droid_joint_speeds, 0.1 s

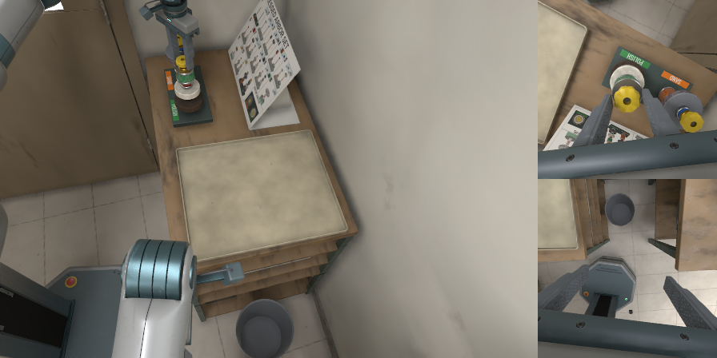R joints 98 34 -79 116 -77 100 -96, 507 -125 342, 0 0 -100, 0 -100 0, 128. L joints 27 87 -20 98 88 -97 -125, 452 646 237, 0 0 -100, -71 70 0, 51. Torso joints 778. Base. Camera 589 -253 1020, 11 51 -85, 99 -7 8

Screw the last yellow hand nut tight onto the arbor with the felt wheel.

[0.00, 0.00, 0.00, 0.00, 0.00, 0.00, 0.00, 0.00, 0.03, -0.06, 0.02, -0.01, -0.05, -0.10, 1.92, 0.61, 0.000, 0.000, 0.000, 0.00]
